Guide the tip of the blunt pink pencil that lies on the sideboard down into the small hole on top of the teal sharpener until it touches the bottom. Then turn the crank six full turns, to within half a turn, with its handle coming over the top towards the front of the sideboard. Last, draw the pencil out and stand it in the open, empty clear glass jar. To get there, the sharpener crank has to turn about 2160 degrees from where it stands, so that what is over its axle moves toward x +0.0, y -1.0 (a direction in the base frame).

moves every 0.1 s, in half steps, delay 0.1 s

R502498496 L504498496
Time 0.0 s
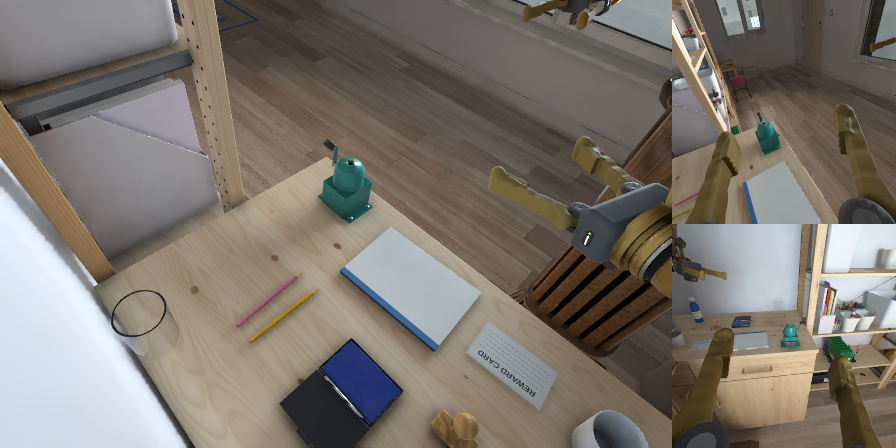C550 R614572446419514443447525581100e722518480 L564568332467519593593486535100e575492311

L502502494
L499508494496500498500
L492520495492502495500e494500524
L484536495487502491500e492502523
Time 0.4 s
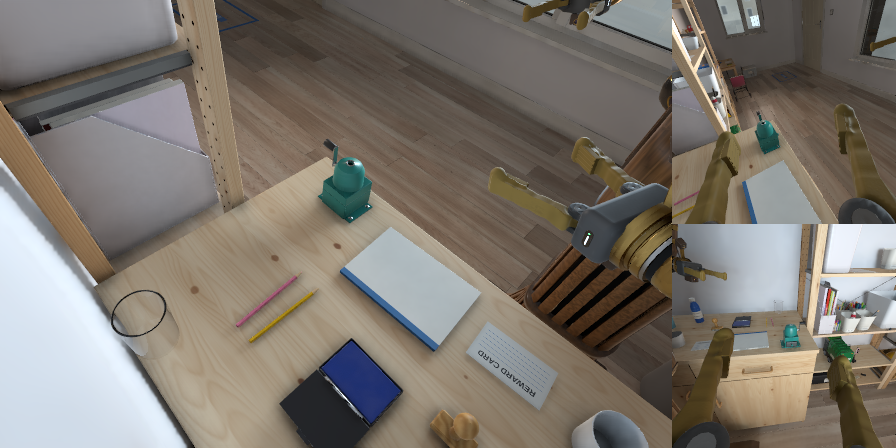C550 R614572446419514443447525581100e722518480 L564569332468521592592486535100e574492311

L477554492481502488500e488506521
L467570489475502484500e486510523
L455584486469500481500e482512525
L443596485464498479500e480516526
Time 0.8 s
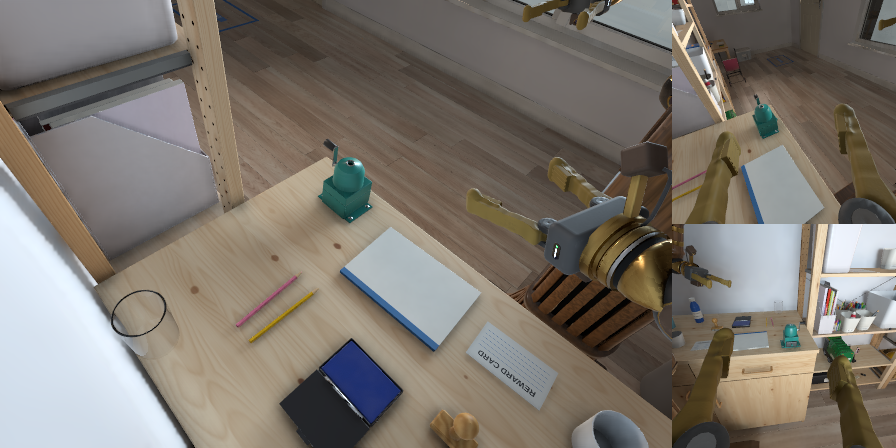C550 R614572446419514443447525581100e722518480 L558580331472534590592482536100e572494311

L431606482460494479500e478518526
L417612479456488478500e476520526
L404612478454482478500e474524526
L389610479454474480500e472526524
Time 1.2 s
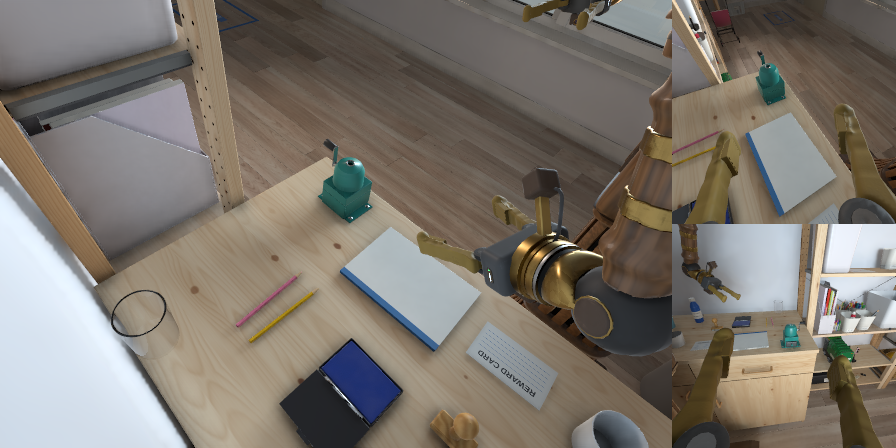C550 R614572446419514443447525581100e722518480 L545598328474557578587480544100e568498312

L375606479453464482500e472528524
L367596483455456484500e470532524
L360584488459448487500e470534524
L360570492463440487500e470536522
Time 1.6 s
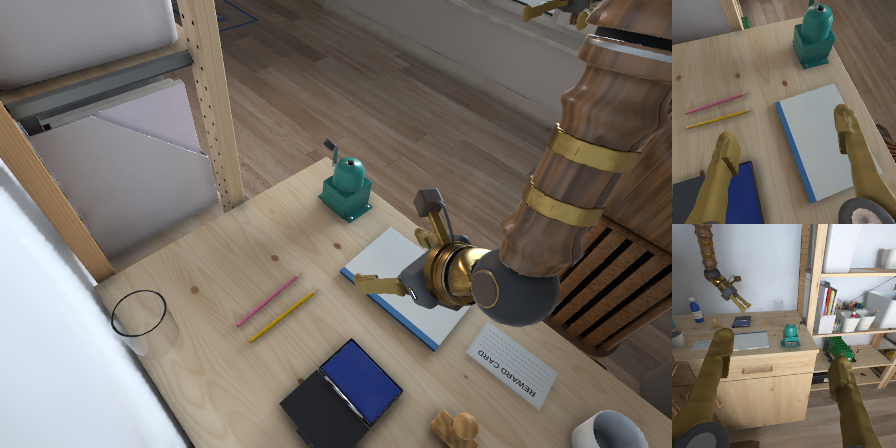C550 R614572446419514443447525581100e722518480 L524616326467577555574485566100e564503313

L364556499469432487500e470538520
L375542502475424488500e470540520
L391530507481420488500e470542518
L409518510487416489500e470544518
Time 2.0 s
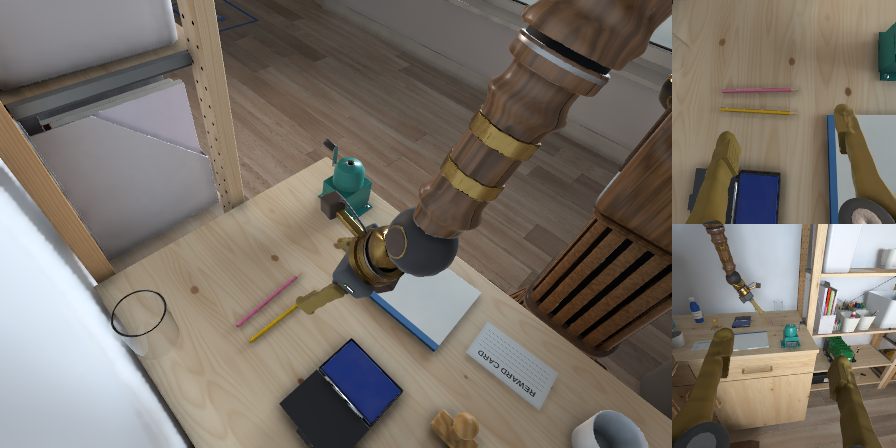C550 R614572446419514443447525581100e722518480 L500625327457587523535493593100e560508314

L423508514491416487500e472544518
L440500517495414486500e473544516
L458492519500416482500e475544512
L474486520502420482500e475544508
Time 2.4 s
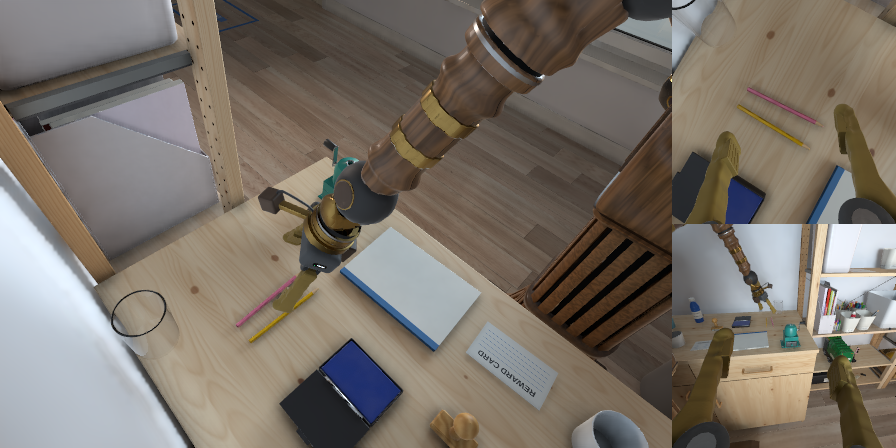C550 R614572446419514443447525581100e722518480 L490626329458591502493494600100e558512315

L492486521504424480500e478546504
L504484522506430480500e477544508
L512480521506436478500e479542510
L518478520506444478500e481538512
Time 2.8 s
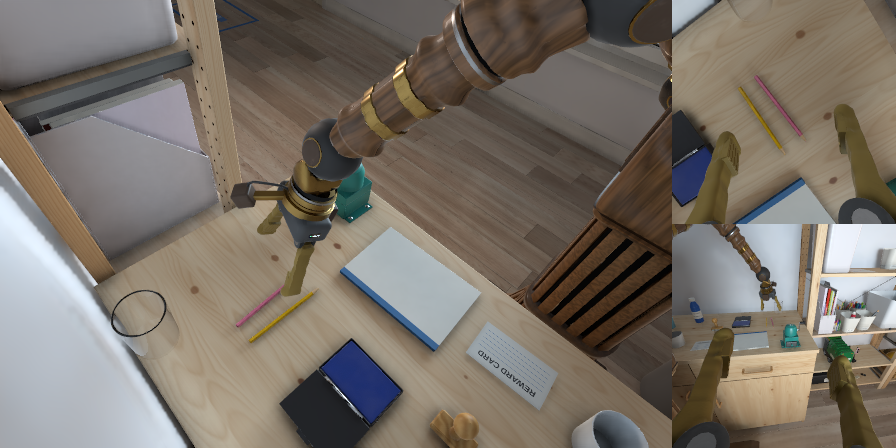C550 R614572446419514443447525581100e722518480 L489623333471595490452495588100e556516313

L521480518506454480500e481538514
L521482516505462482500e482534519
L519484514503470486500e484532521
L517486507503478490500
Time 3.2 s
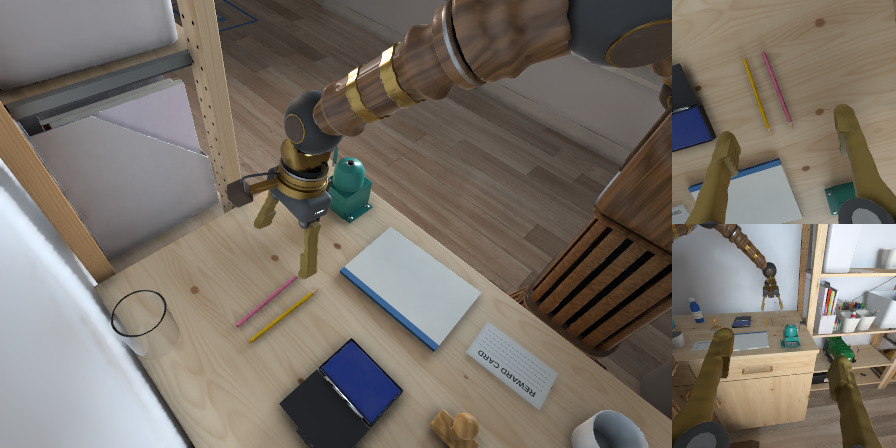C550 R614572446419514443447525581100e722518481 L491621336484598488432499574100e555519312

L512488503501486494500
hold
hold
L504496496500500500500
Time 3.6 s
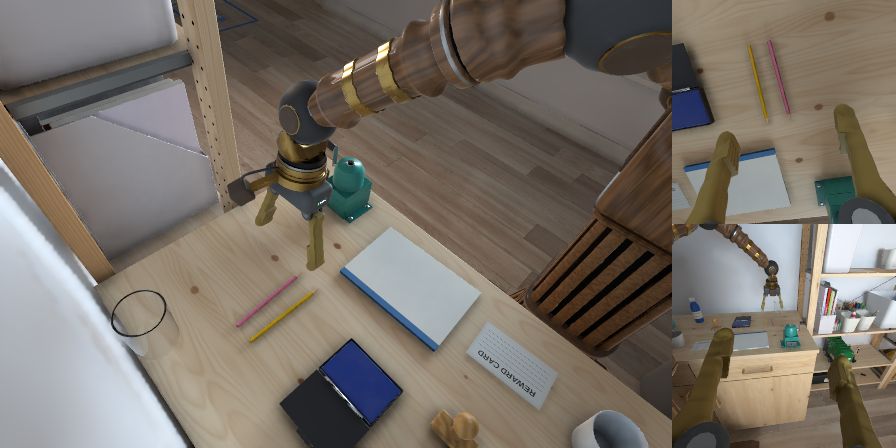C550 R614572446419514443447525581100e722518480 L492620337488598487428500569100e555519312

hold
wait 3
L504496494
hold
L506494495
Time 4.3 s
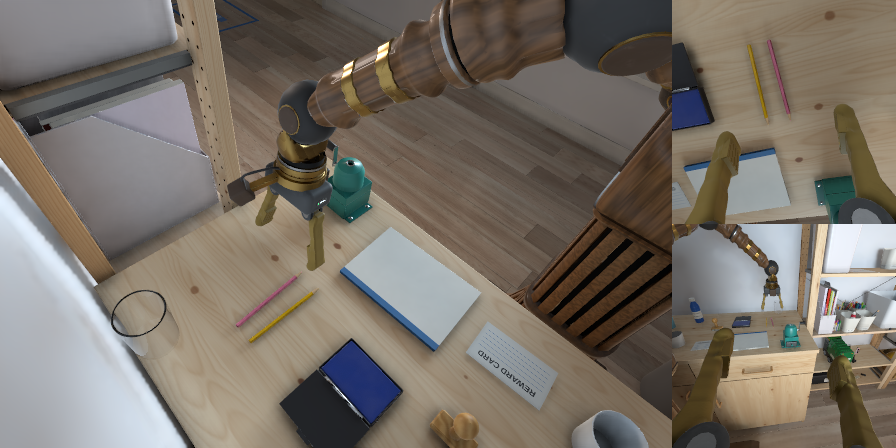C550 R614572446419514443447525581100e722518480 L493620337488599487428500569100e555519311

L504494494
hold
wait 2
R502500496 L504498496
R502510496e472514504 L504506496e488530527
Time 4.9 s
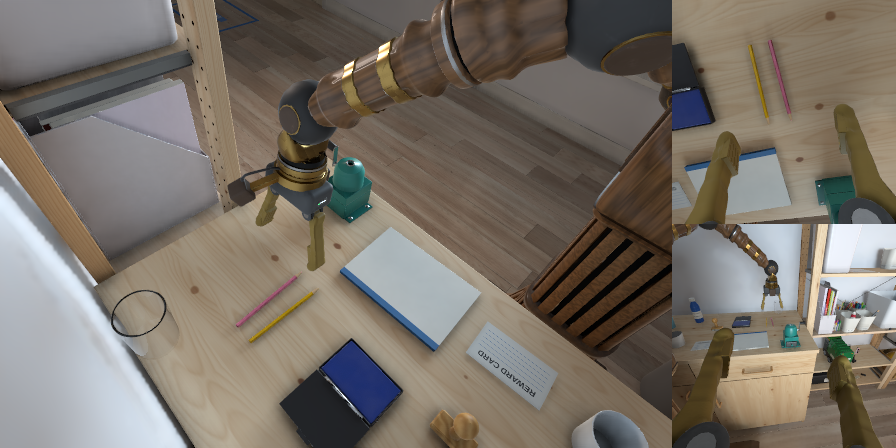C550 R614572446419514443447525581100e722518480 L493620337488599487428500569100e555519311

R502526496e472530504 L504522496e488546527
R504544498e472548504 L504542494e488564527
R502560498e469560505 L504558494e486576529
R502564498e469564505 L504562496e486580529
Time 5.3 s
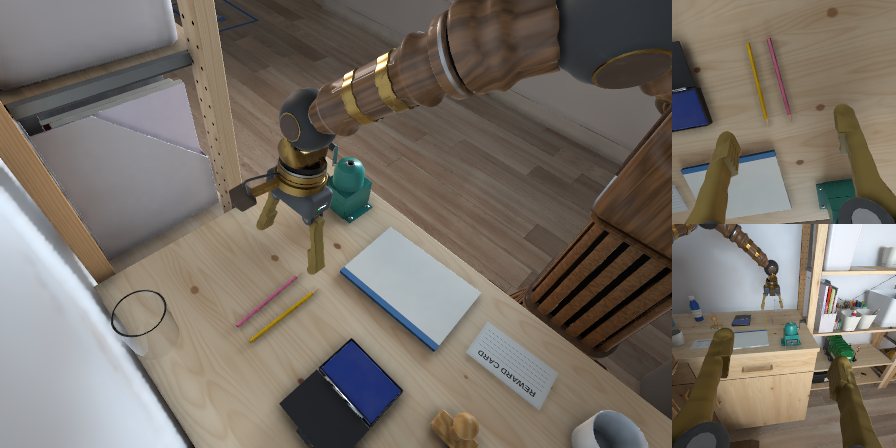C550 R614577446419514443447525581100e722524481 L493625337488599487428500569100e555525311

R502562498e469564505 L502560496e486580529
R502556498e472560504 L502554496e488576527
R502552498e474556502 L502548496e488572527
R502542498e476550500 L504540496e492566523
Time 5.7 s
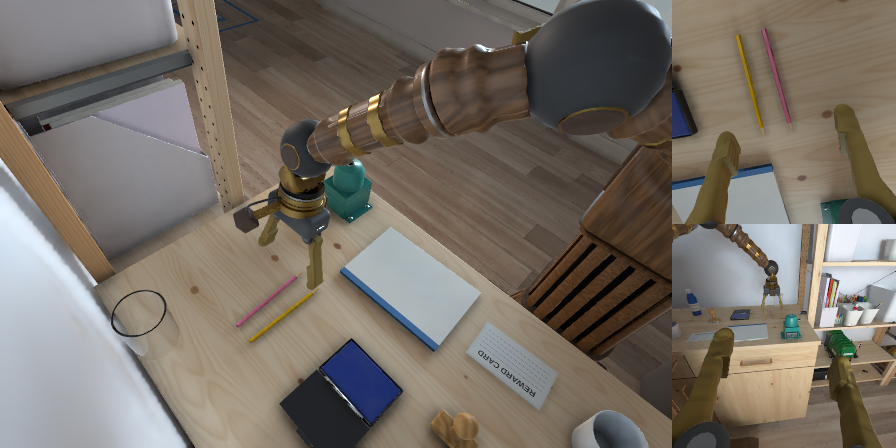C550 R614587446419514443447525581100e721534481 L493635337488598487428500569100e554535312

R502528498e476536498 L504524496e492552523
hold
hold
hold
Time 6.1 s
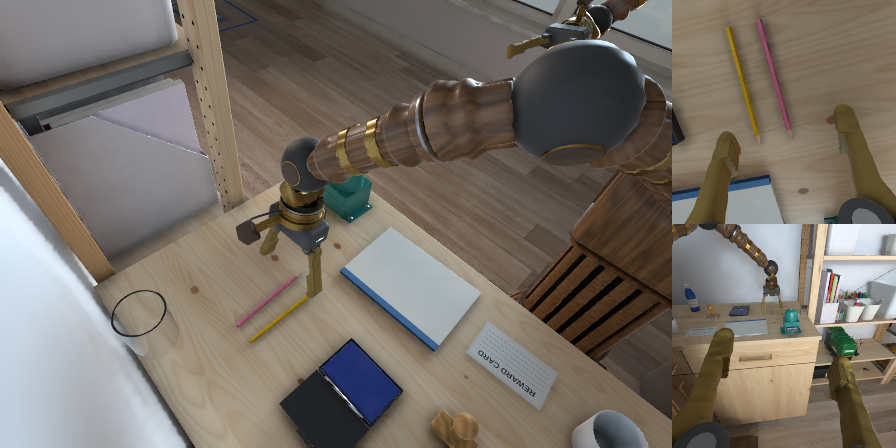C550 R614592446419514443447525581100e722538480 L493640337488598487428500569100e555539311

hold
L504498496502500498460
L504500498504500496460
L506504499509500493460
L508508499511500489460
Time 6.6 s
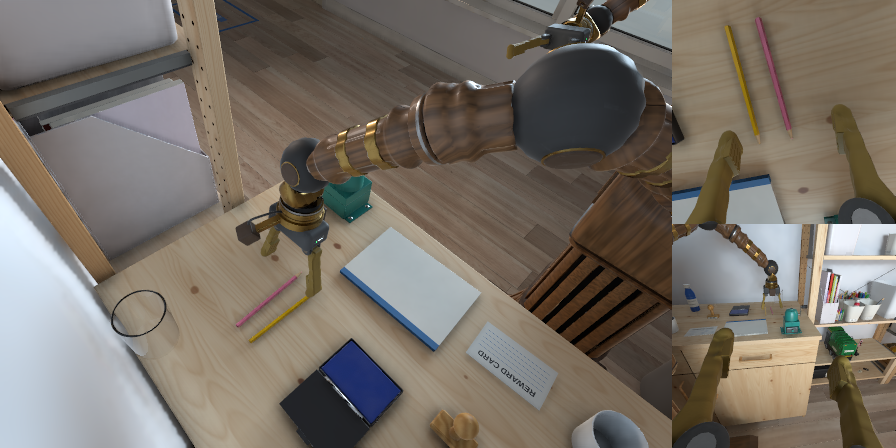C550 R614592446419514443447525581100e722538480 L493640337490599489428500569079e555541310

L508510499513498487460
L510512497515498487470
L508514497513498489500
L508520495511500491500
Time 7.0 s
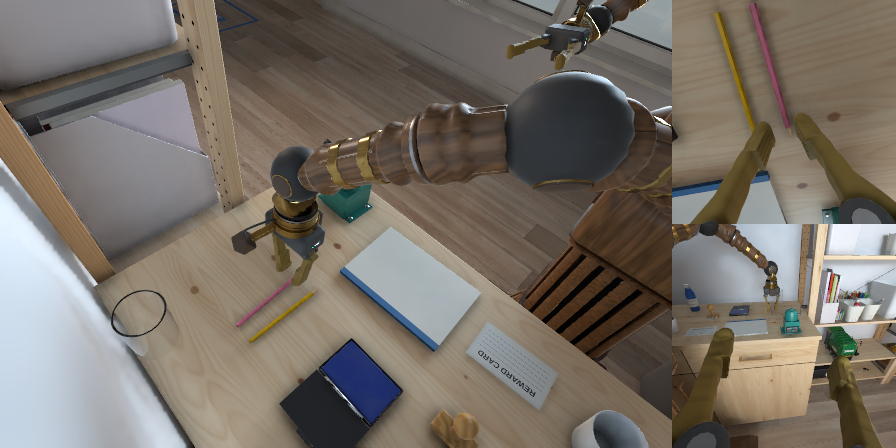C550 R614592446419514443447525581100e722538480 L494642338497600496428500569019e554545306

L506520497
L504516496
L504508496
hold
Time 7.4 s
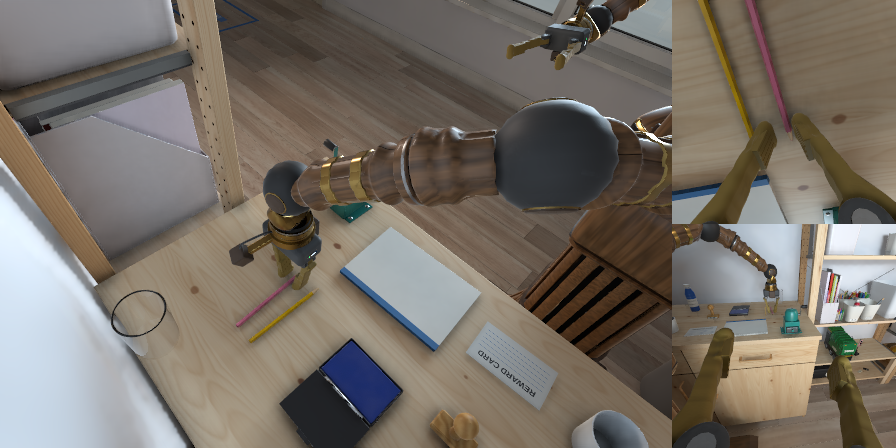C550 R614592446419514443447525581100e722538480 L494646338500600500428500569019e553549306

hold
hold
L504496496
L504500496
L504504496
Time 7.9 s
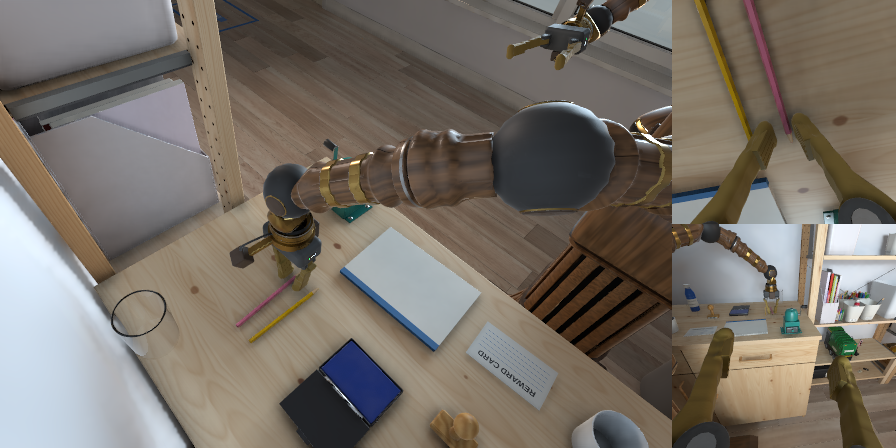C550 R614592446419514443447525581100e722538480 L494647338500600500428500569019e553549306

L504508494
L504508494
L504510494
L504510496
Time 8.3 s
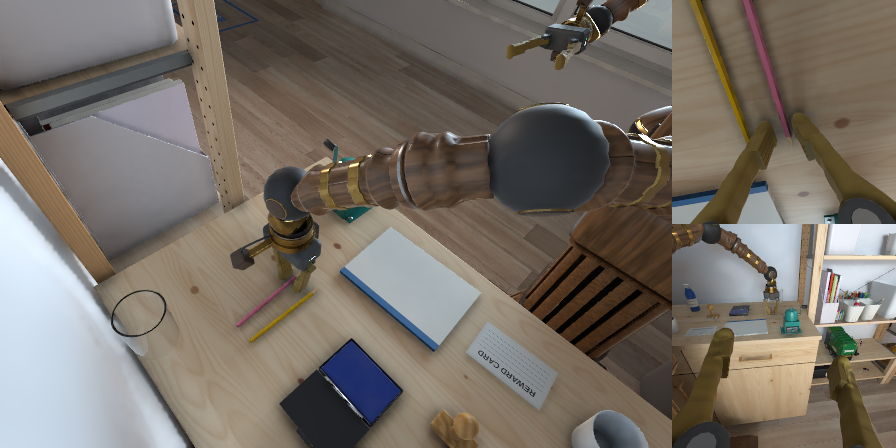C550 R614592446419514443447525581100e722538480 L494648338500600500428500569019e552550307

R502498496 L504496496
hold
hold
hold
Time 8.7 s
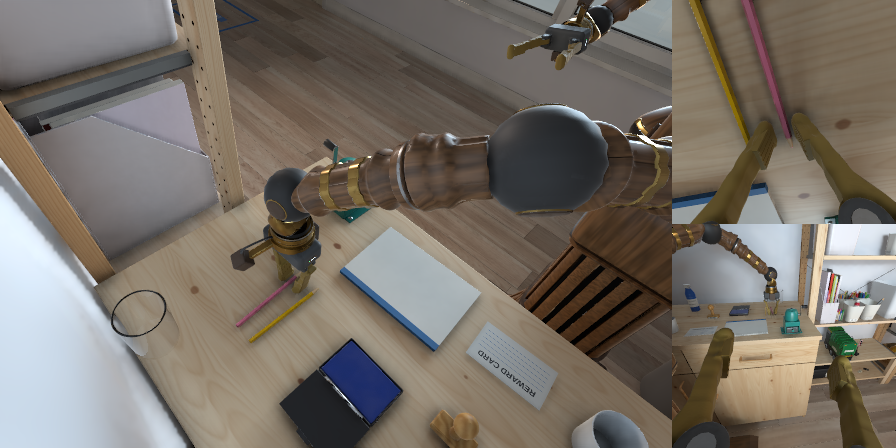C550 R614592446419514443447525581100e722538480 L494648338500600500428500569019e552550306

hold
hold
L504496494500500502490
L504496494500502502500
L504496494500516500500
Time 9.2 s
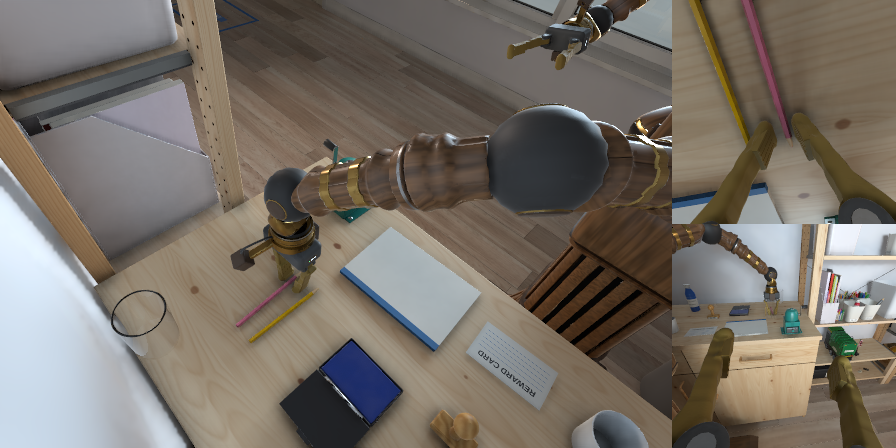C550 R614592446419514443447525581100e722538480 L494649338500600500428500569012e552550306

L504496494500536500500
L504496494498564500500
L504496494498588500500
L504496494498602500500
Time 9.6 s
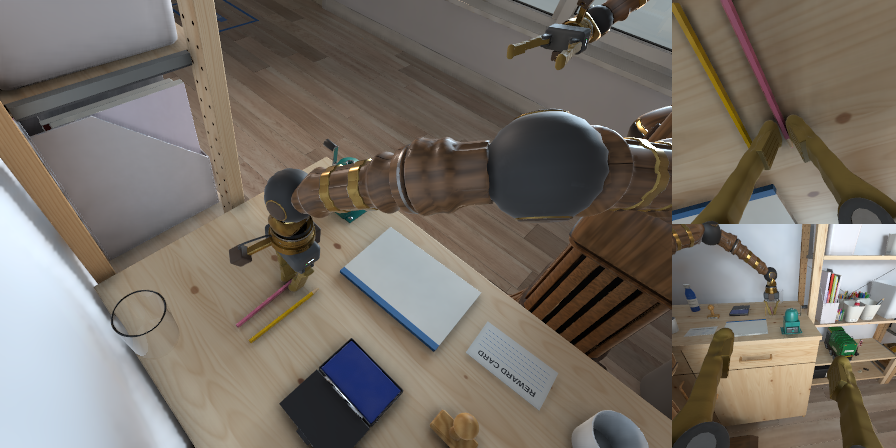C550 R614592446419514443447525581100e722538480 L494649338500600500446500584008e552552305

L504496494500608500500
L504496494500610500500
L504494494500610500500
L504494494500610500500
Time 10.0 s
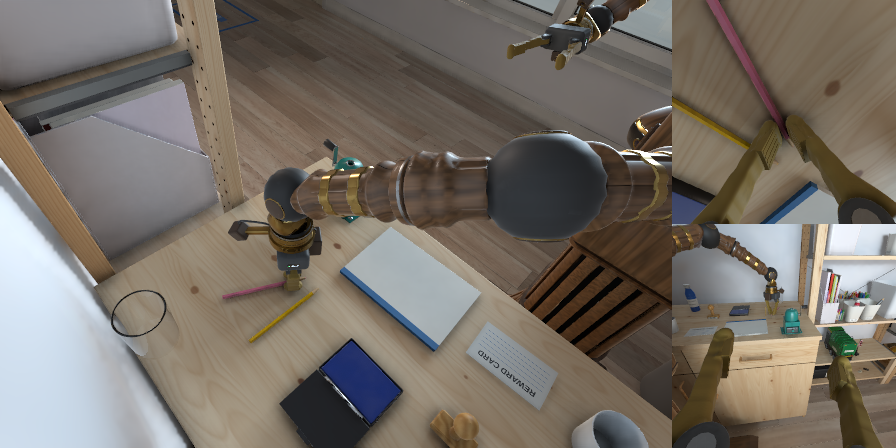C550 R615592446419514443447525581100e722538480 L494649338500600500504500600008e553555301

L504496494500610500500
L504496494500610500500
L506496495500610500500
L507496493500610500500
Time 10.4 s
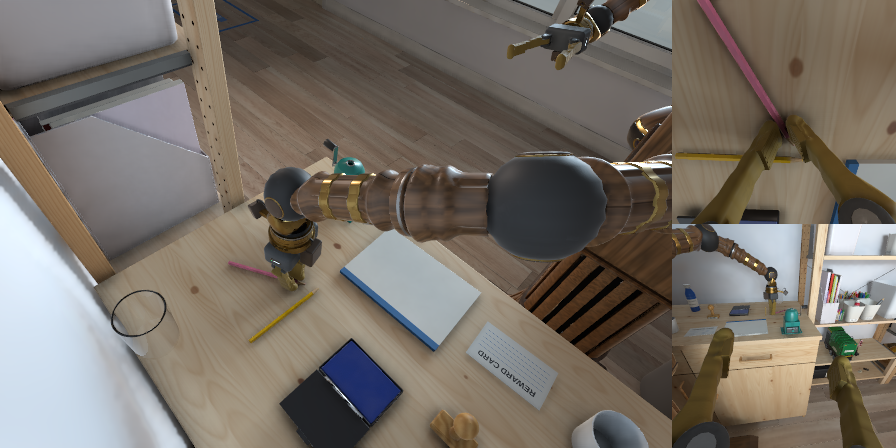C550 R615592446419514443447525581100e722538480 L494648338500600500563500578008e553557299

L504496494500612500500
L504496494500610500500
L504496494500610500500
L504496494500610500500
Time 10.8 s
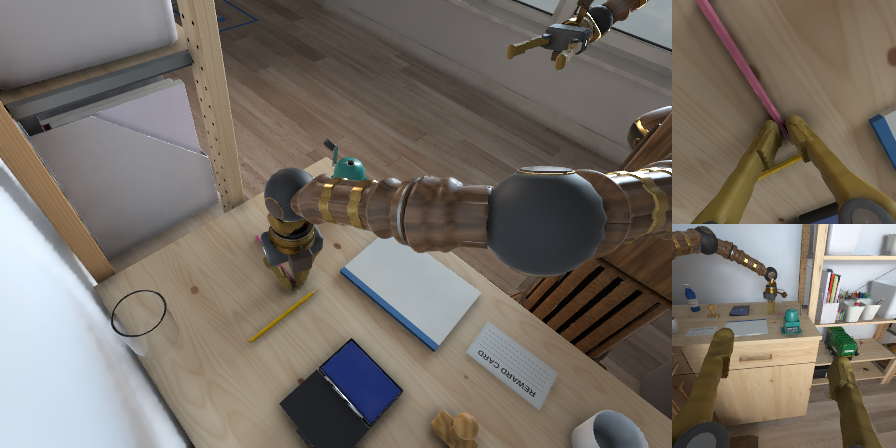C550 R615592446419514443447525581100e722538480 L494648338500600500597500526008e553560297

L504496494500610500500
L504496494500610500500
L504496494500610500500
L504496494500612500500
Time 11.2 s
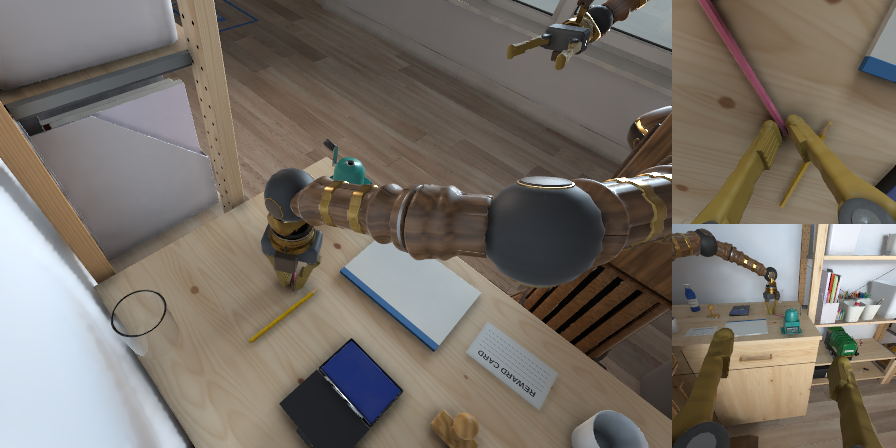C550 R615592446419514443447525581100e722538480 L494648338500600500593500463008e553561296

L504496494500608500500
L504498494500594500500
L504496494498572502500
L501496494495538508500
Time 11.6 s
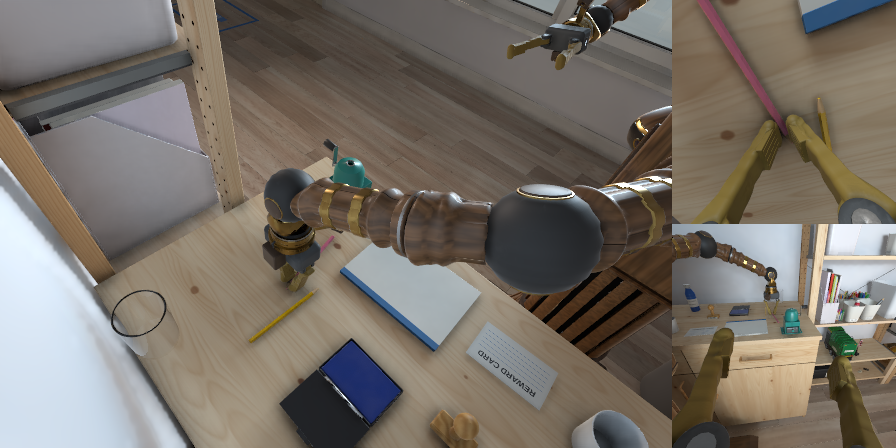C550 R615592446419514443447525581100e722538480 L494649338500600500557500418008e553563295

L497494492491506513505
L487492483486484521500
L480492474484474527500e489478539
L484494477482472529500e486478545
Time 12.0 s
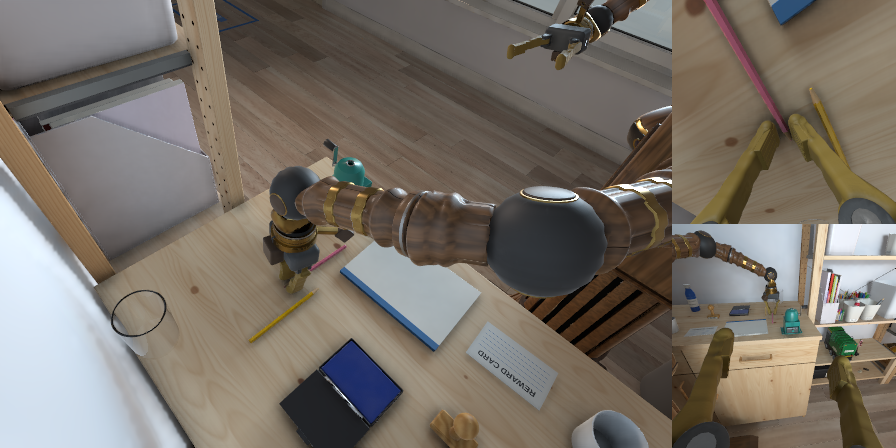C550 R615592446419514443447525581100e722538480 L492648337492600495552500415013e554561295

L491494483482474527500
L499494488486482519500
hold
hold
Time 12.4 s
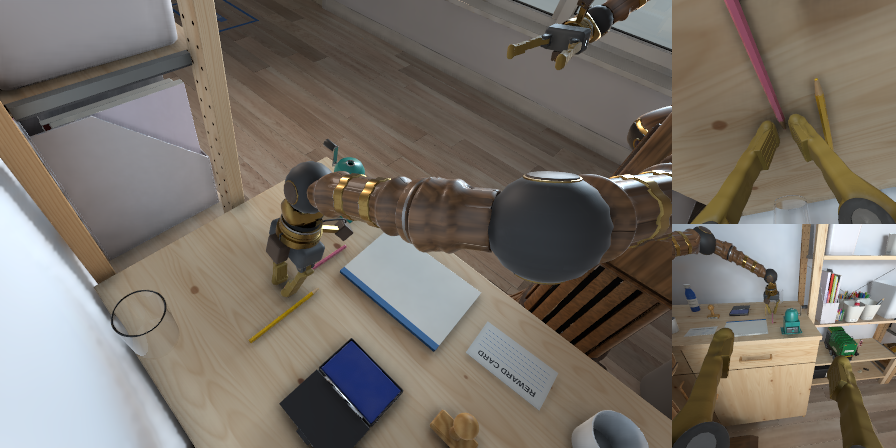C550 R615592446419514443447525581100e722538480 L490648335480597484563500422013e554558296

hold
hold
hold
L501498492
L499502490500500500487
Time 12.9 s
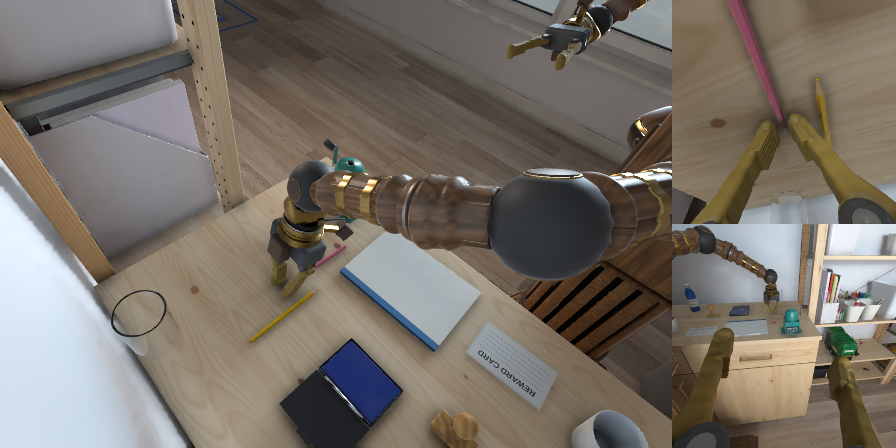C550 R614592446419514443447525581100e722538480 L490648335480596483563500423013e554558297

hold
L501502492
hold
L504502494
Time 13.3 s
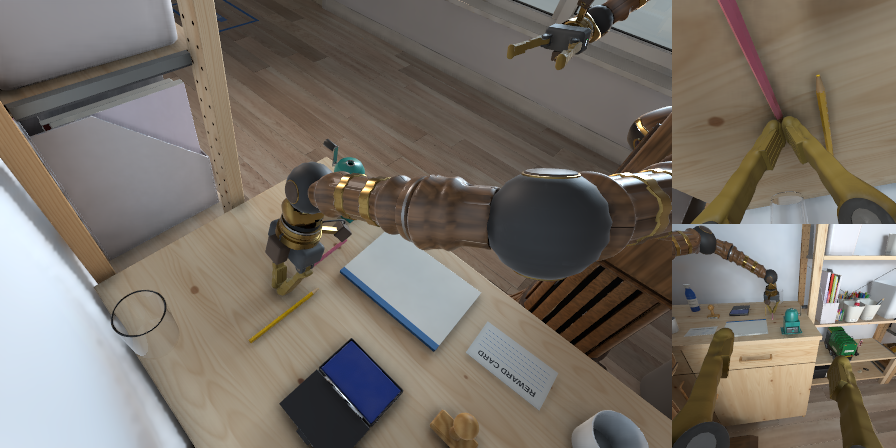C550 R615592446419514443447525581100e722538480 L489648334479596484563500423000e553559297

hold
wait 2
L504504494
hold
L506502495
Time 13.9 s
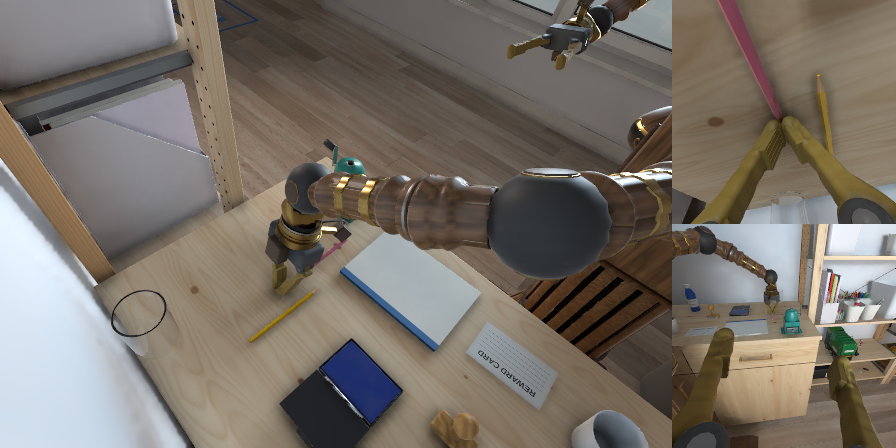C550 R615592446419514443447525581100e722538480 L489648334479596483563500423000e553559297

R500500498 L512502499500498500500
L522502506
L539504517500496500500
L554504529500494500500
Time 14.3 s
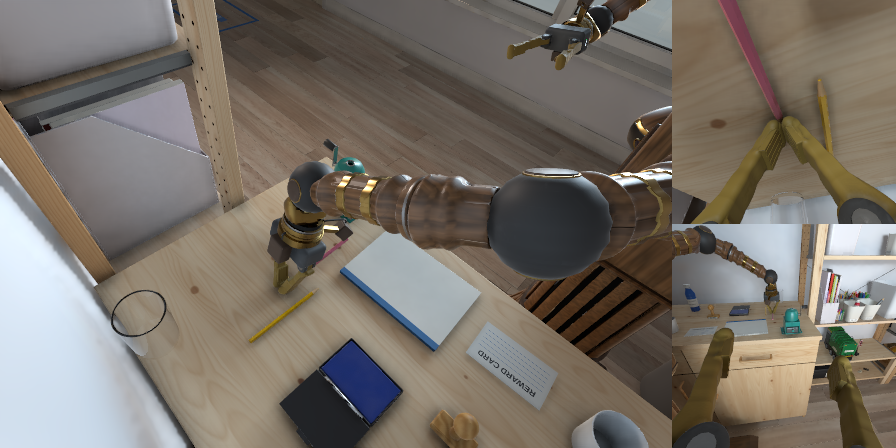C550 R615592446419514443447525581100e722538480 L491648336478596483564501423000e554558297

L567504540500492498500
L574504546500492496500
L578504551
L578504551500494498500
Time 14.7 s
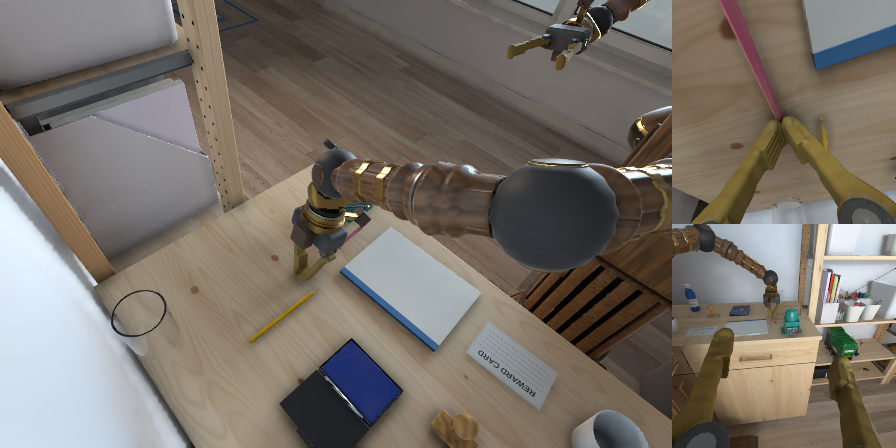C550 R615592446419514443447525581100e722538480 L501648344479596483567501426000e553556298

L578504553500496498500
L578504557
L576504557
L575506559
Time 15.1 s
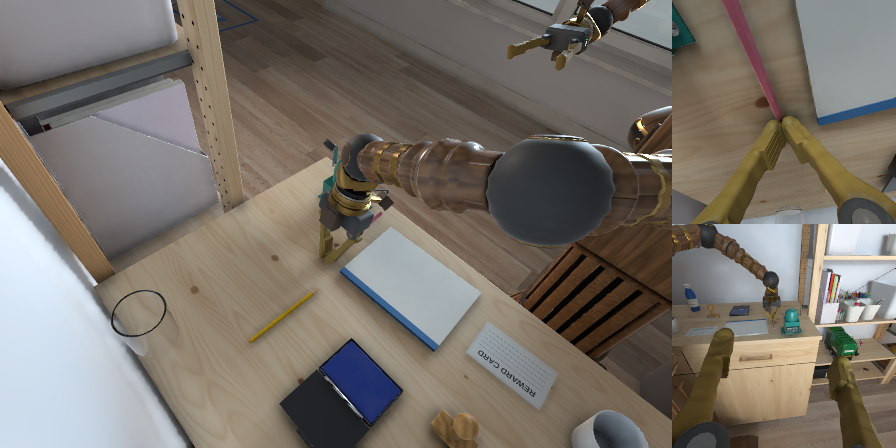C550 R615592445419514443447525581100e722538480 L512648353480596482568501427000e553552303

L575506559
L575508559
L572508554
L566506550
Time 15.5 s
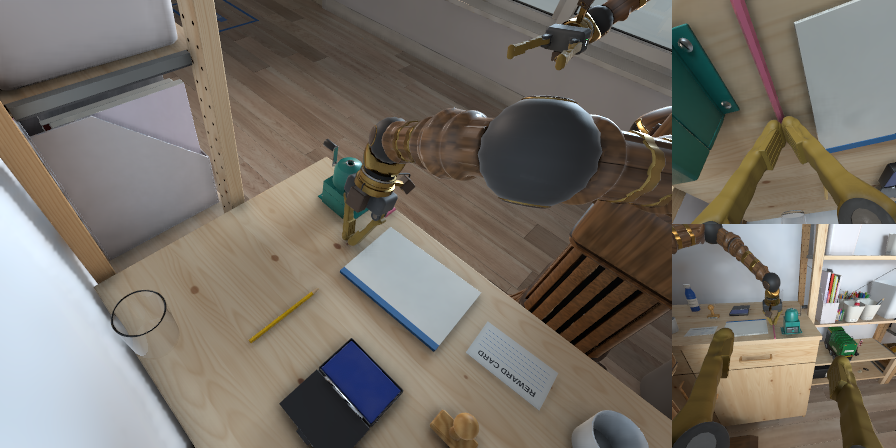C550 R615592446419514443447525581100e722538480 L523647364479596482568501427000e552549311

L553504539
L542504528
hold
L516504505
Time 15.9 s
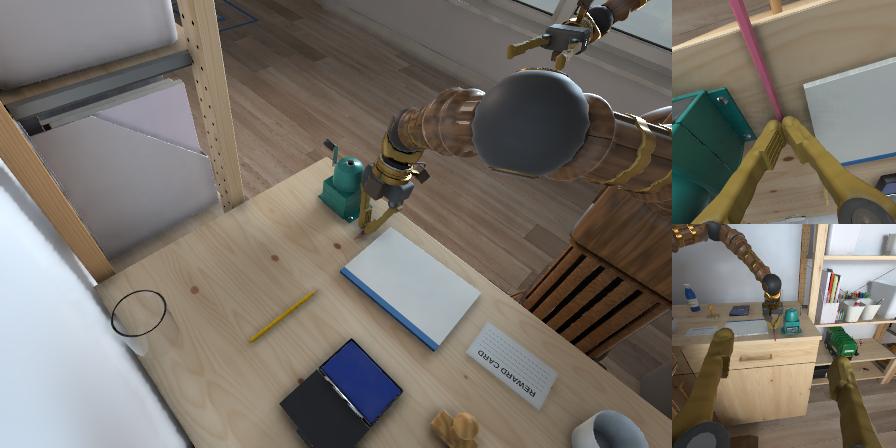C550 R615592446419514443447525581100e722538480 L530647369480596482568501427000e551547317

hold
hold
hold
hold
L502502496
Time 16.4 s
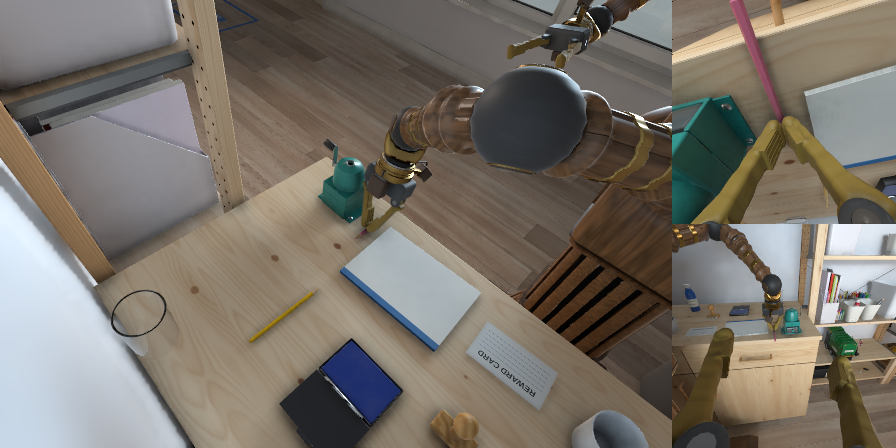C550 R615592446419514443447525581100e722538480 L530647370480596482568501427000e551547317

L502502498500500500500
L502502500
L506504502
L513504509
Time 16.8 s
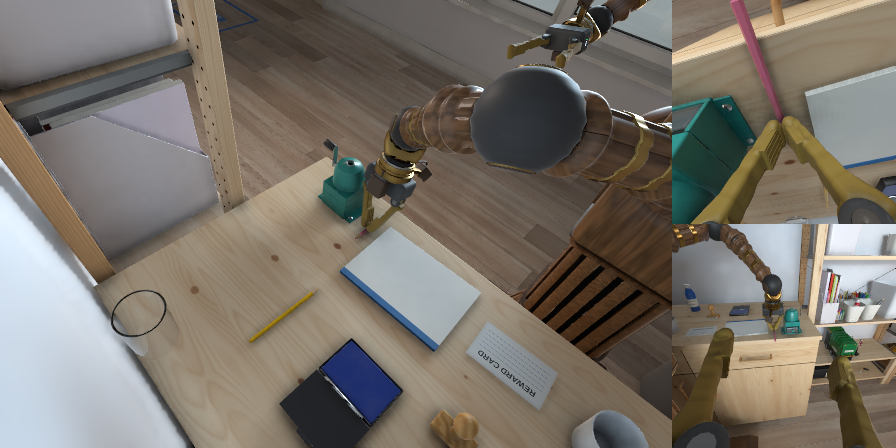C550 R615592445419514443447525581100e722538480 L530647370480596482568501427000e551547318

L525504518
L532504525
L536506527
L534504525
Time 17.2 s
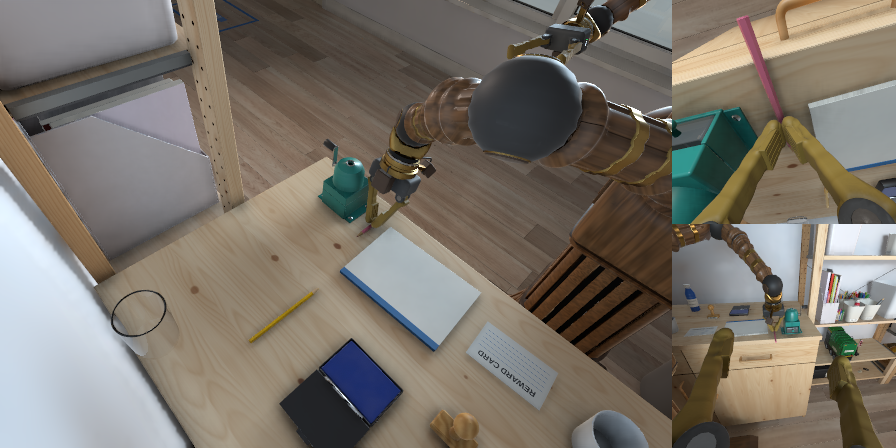C550 R615592446419514443447525581100e722538480 L534647374480596482568501427000e551546322

L529504518
L519504512
hold
hold
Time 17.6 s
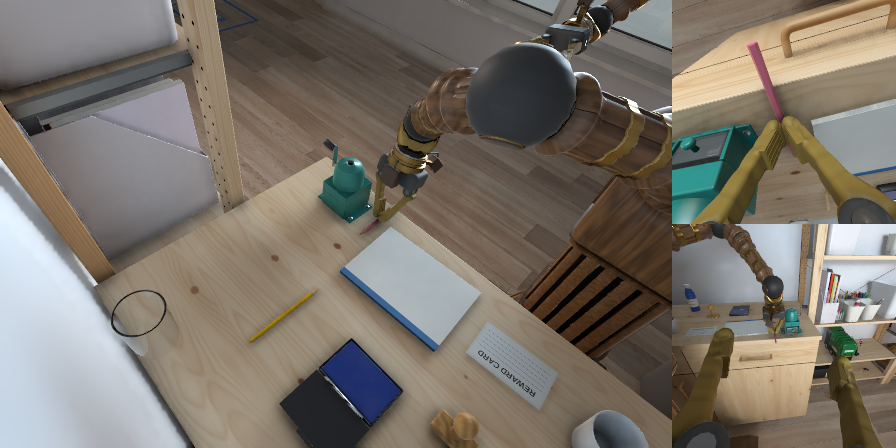C550 R615592446419514443447525581100e722538480 L537647377480596482568501427000e551546325

L506504499
hold
hold
L502500498500500500514
L502494498
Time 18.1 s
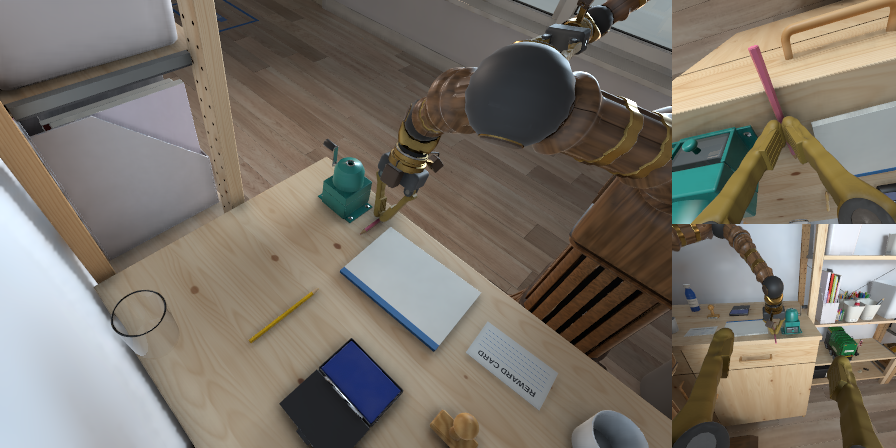C550 R615592446419514443447525581100e722538480 L537647377480596482568501427000e551546325

L502488500
L506482502502500502500
L513482507506500502500
L519482514514500503500
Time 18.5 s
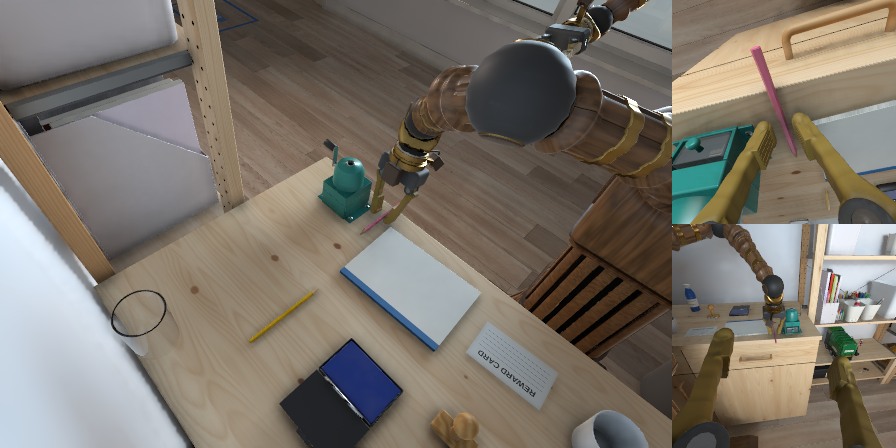C550 R614592446419514443447525581100e722538480 L538646378480596483568501427020e552545325

L525486518524502506500
L530494521534504507500
L534502521542504508500
L536504523546506508500
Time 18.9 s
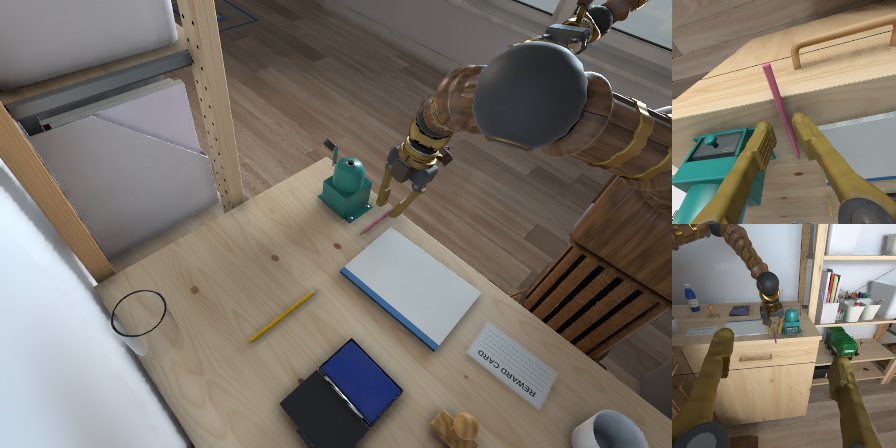C550 R614592446419514443447525581100e722538480 L541644381477597497567514427020e552545319

L536506521544506508500
L534504521542506508500
L529504516534504505500
L521502512526502504500
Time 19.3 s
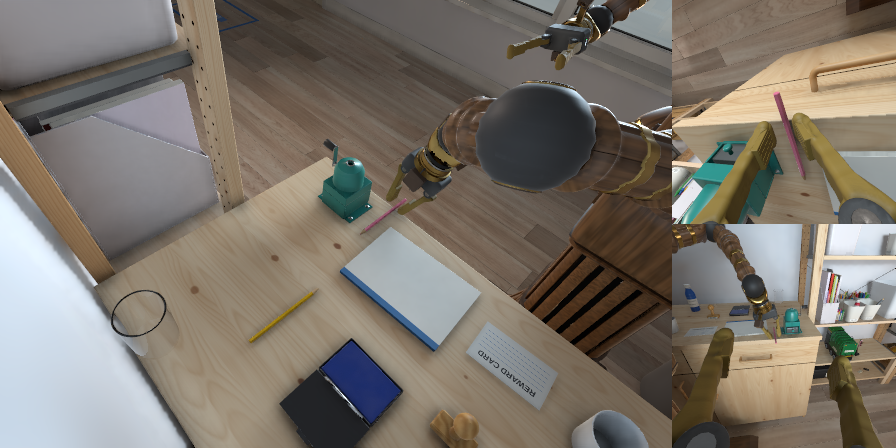C550 R614592446419514443447525581100e722538480 L547645386473594521564534431020e551551309

hold
hold
hold
hold
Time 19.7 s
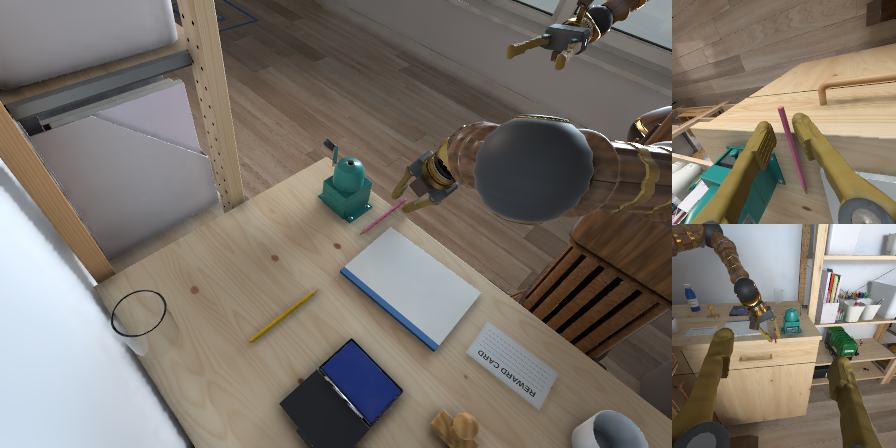C550 R614592446419514443447525581100e722538480 L549646387471591529563541434020e551553307

hold
hold
hold
L502500494
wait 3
L500506498500502500500
L500512498
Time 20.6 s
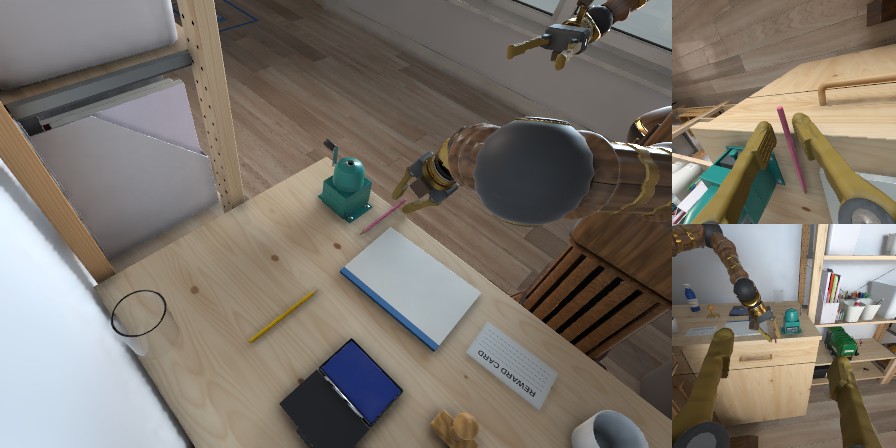C550 R614592446419514443447525581100e722538480 L549646387472591529563541434020e551553307

L498518500
L496518502
L496514502
L498510500
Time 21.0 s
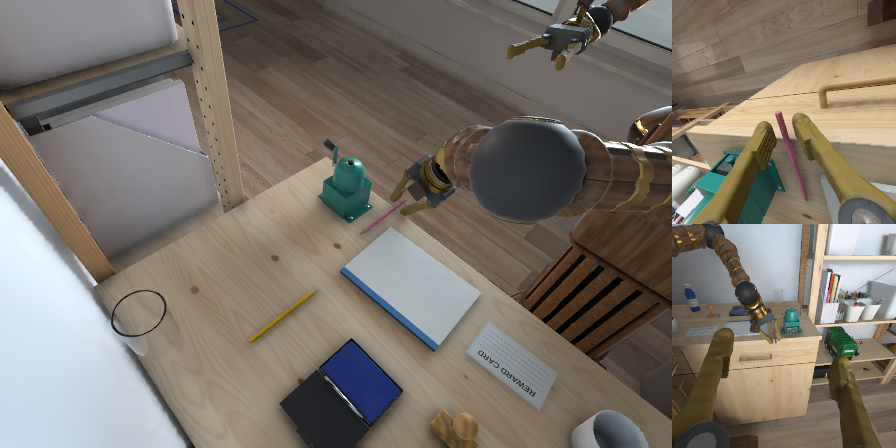C550 R615592446419514443447525581100e722538480 L548649388472591530562541433020e551554309

hold
hold
hold
L500500496500500500480
hold
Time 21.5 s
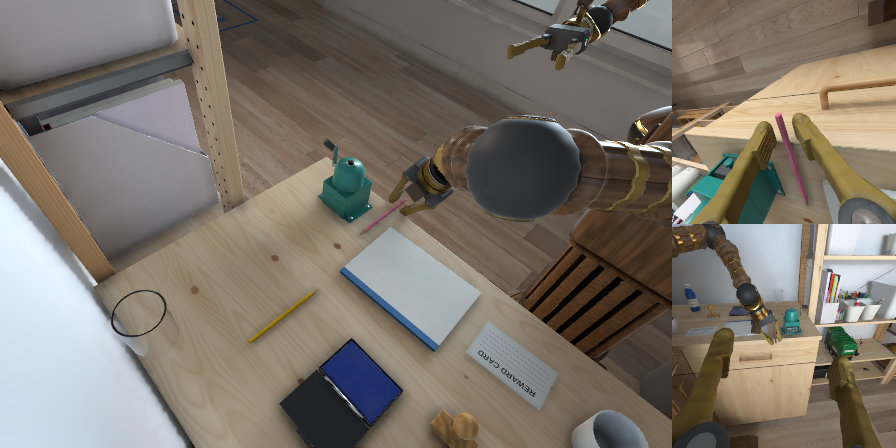C550 R614592446419514443447525581100e722538480 L548649388472591530562541433020e551554309

hold
L500498496
hold
hold
